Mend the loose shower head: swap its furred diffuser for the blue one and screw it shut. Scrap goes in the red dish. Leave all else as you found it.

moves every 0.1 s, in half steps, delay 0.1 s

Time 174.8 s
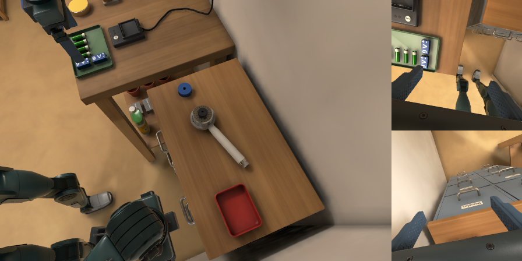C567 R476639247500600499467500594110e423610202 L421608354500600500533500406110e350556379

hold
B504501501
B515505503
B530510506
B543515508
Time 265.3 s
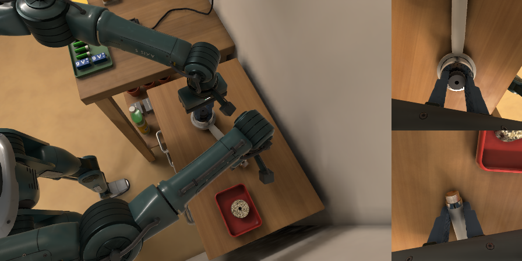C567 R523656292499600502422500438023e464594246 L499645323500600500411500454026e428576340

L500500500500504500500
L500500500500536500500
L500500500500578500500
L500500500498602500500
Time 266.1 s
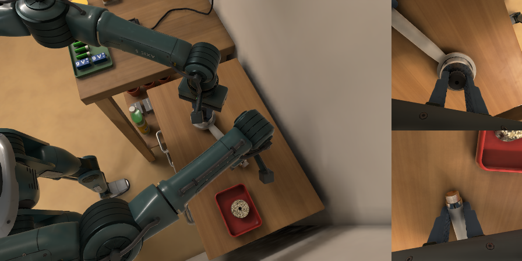C567 R523656292499600502422500438023e464594246 L499645323500600500417500555026e428576340

L500500500498608500500
L500500500498608500500
L500500500498608500500
L500500500498608500500
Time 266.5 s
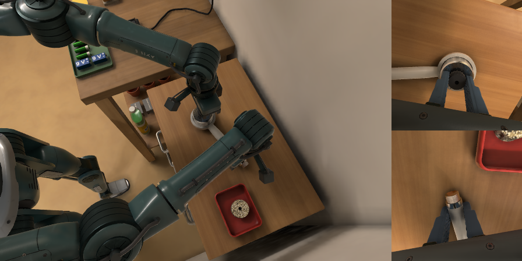C567 R523656292499600502422500438023e464594246 L499645322500600501481499598026e428576340

L500500500498608500500
L500500500498610500500
L500500500498610500500
L500500502498608500500
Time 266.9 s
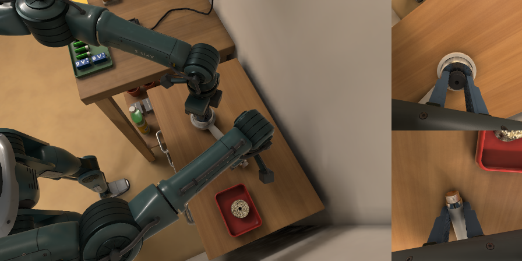C567 R523656292498600502422500438023e464594246 L499646322500600501557499582026e428576340

L498500502498608500500
L498500502498608502500
L500500500498608502500
L500500500498608502500
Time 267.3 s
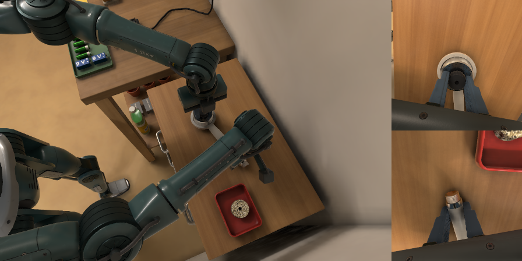C567 R523656292498600502421500438023e464593246 L499646322501600500598499517026e428576340

L498500500498608500500
L498500502498608500500
L498500502500608502500
L500500500500608502500
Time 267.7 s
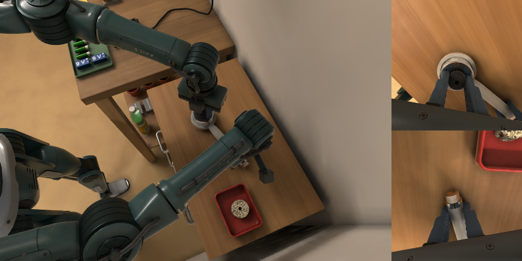C567 R523656292498600502421500438023e464594246 L499646323501600500581499442026e428576341

L498500500500608500500
L498500500500610500500
L500500500500606500500
L500500500500572502500
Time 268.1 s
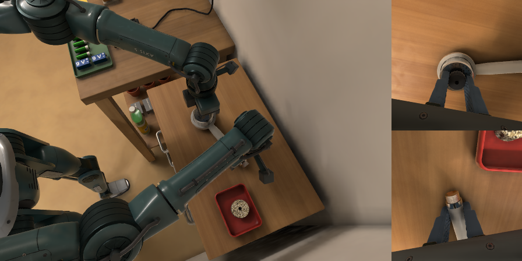C567 R523656292499600502421500438023e464594246 L499646323500600500517500401026e428576341

L500500500500530502500
hold
L498500500500500500500
hold
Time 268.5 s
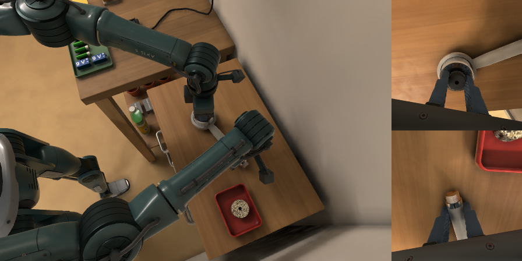C567 R523656292499600502421500438023e464594246 L499646322500600500503500400026e428576340

hold
L500500500500500500511
hold
hold
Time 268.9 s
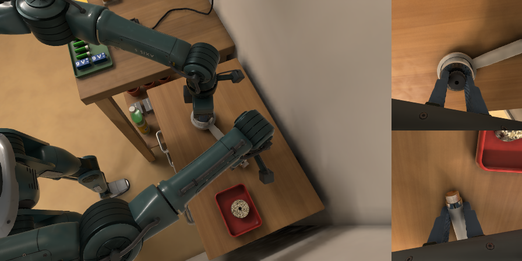C567 R523656292499600502422500438023e464594246 L499646322500600500503500400036e428576341

hold
L500500500500498502500
L500500500500466502500
L500500498500422500500
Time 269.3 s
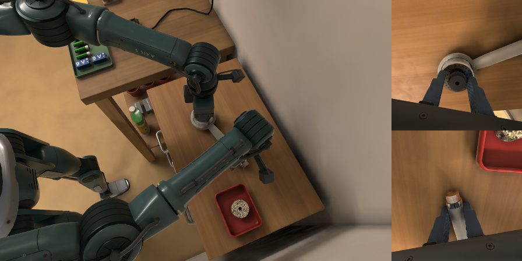C567 R523656292499600502422500438023e464594246 L499646323500600500513500401037e428576339

L500500500500398500500
L500498500502394500500
L500498500502392500500
L500500500502392500500
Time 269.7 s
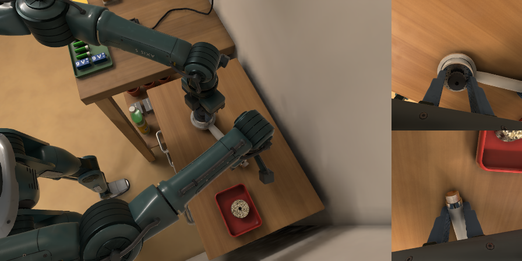C567 R523656292499600502422500438023e464594246 L499645322500600500578500437037e428576340

L500500502500390500500
L498500500500392500500
L500500500500392500500
L500500500502392500500
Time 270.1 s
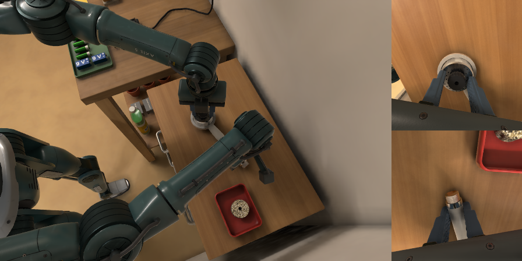C567 R523656292499600502422500438023e464594246 L499645323500600500599500511037e428576341

L500500500502390500500
L500500500500392500500
L500500500500392500500
L500500500500392500500
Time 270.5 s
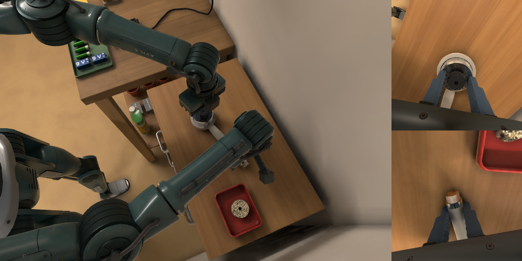C567 R523656292499600502422500438023e464594246 L499645323500600500562500579037e428576341

L500500500502392500500
L500500500502392500500
L500500500500390500500
L500500500500392500500
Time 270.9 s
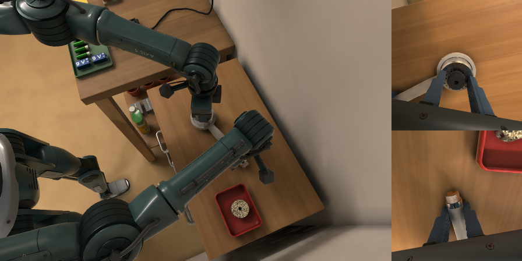C567 R523656292499600502422500438023e464594246 L499646322500600500487500599037e428576341

L500500500500392502500
L498500500502392502500
L498500500502392500500
L500500500502392500500
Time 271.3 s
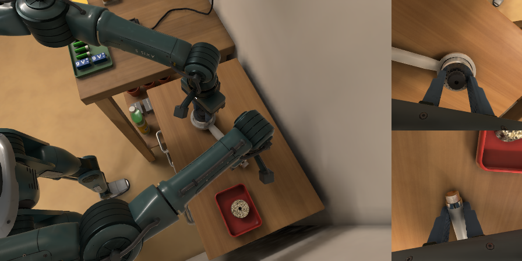C567 R523656292499600502422500438023e464594246 L499646322500600500420500560037e428576340

L500500500500392500500
L500500498500392500500
L500500500500392500500
L500500500502394500500
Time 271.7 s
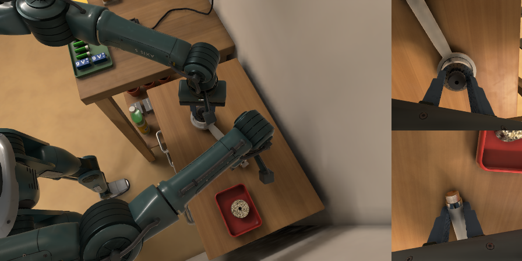C567 R523656292499600502422500438023e464594246 L499646322500600500401500486037e428576341

L500500500500428502500
L500500500500470500500
L500500500500494500500
hold
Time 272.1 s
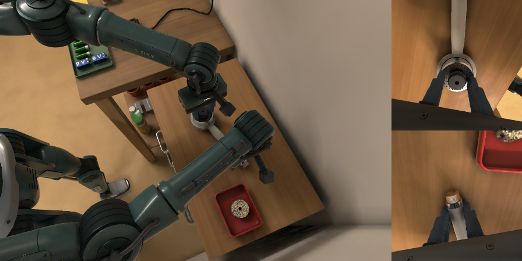C567 R523656292499600502422500438023e464594246 L499646323500600500411500454037e428576340

hold
L500500500500500500463
hold
hold
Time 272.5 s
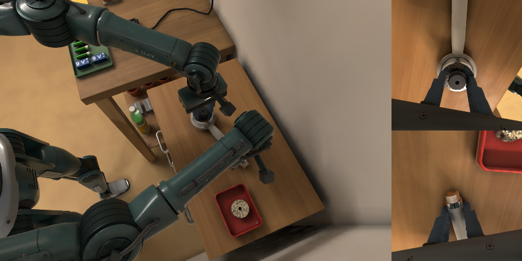C567 R523656292499600502422500438023e464594246 L499646322500600500411500454027e428576340

L500500500
L500500500500502500500
L500500500500536500500
L500500500500578500500
